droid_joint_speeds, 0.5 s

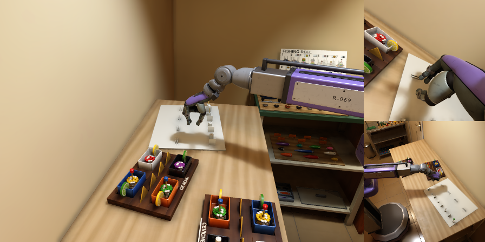R joints 18 89 87 8 -53 -13, 702 -173 120, 0 0 -100, 99 -13 0, 21, tips 14 30 122, 24 65 123, 6 65 123, -8 31 78, -18 32 70. Torso joints 687. Base. Camera 536 736 599, 20 -86 -46, -97 -23 1

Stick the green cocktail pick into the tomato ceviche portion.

[0.37, 0.00, 0.095, 0.26, -0.08, -0.43, 0.78, 0.000, 0.000, 0.000, 0.000, 0.000, 0.000, 0.000, 0.000, 0.000, 0.000, 0.000, 0.000, 0.000, 0.000, 0.000, 0.000, 0.000, 0.000, 0.000]
